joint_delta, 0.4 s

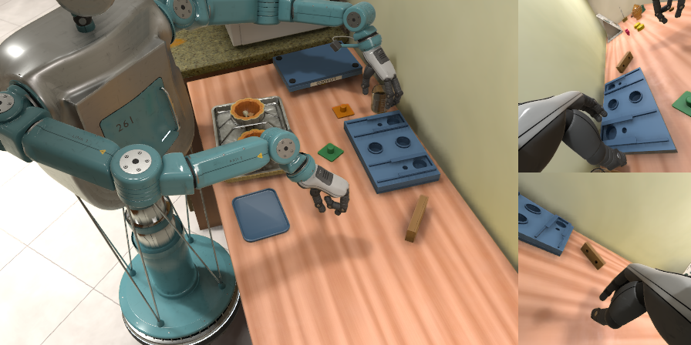R joints 84 -6 -90 54 53 -58 50, 594 100 102, 0 0 -100, 94 34 0, 9, tips 15 30 125, 15 64 126, 6 43 74. L joints 33 67 -19 79 82 -62 -19, 506 507 110, -1 -5 -100, -97 25 0, 70, tips 15 -5 125, 21 -89 126, 4 -89 125. Torso joints 364. Base. Camera 934 -510 969, -46 52 -72, 80 59 -9

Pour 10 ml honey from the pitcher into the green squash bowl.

R500500500499500500499501t500500500i500500500m500500500 L472533544397575488384501t500500500i500500500m500500500 B500500500
